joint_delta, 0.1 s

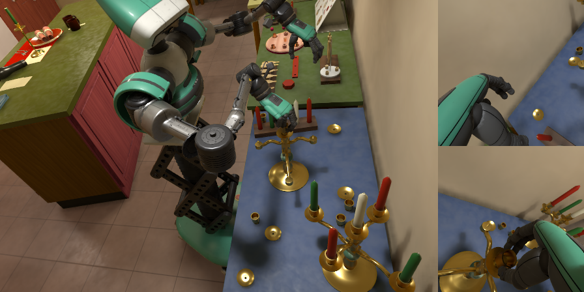R joints 89 36 -91 125 52 -104 110, 412 -75 285, 0 -1 -100, 90 -44 0, 26, tips 17 25 125, 24 67 125, 6 66 126, -10 43 56, -22 42 51. L joints 63 51 -41 117 63 -90 31, 479 166 399, 1 1 -100, -94 35 0, 73, tips 14 -3 124, 24 -91 126, 6 -91 125, -10 -40 66, -22 -39 59. Torso joints 342. Base. Camera 503 -861 1022, -29 65 -70, 96 20 -22

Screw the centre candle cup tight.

R503576496545477632329503t499499500i500502500m500503500r500499500l501499500 L501499499500499499501500t500501500i500499500m500500500r500500500l500500500 B500500500
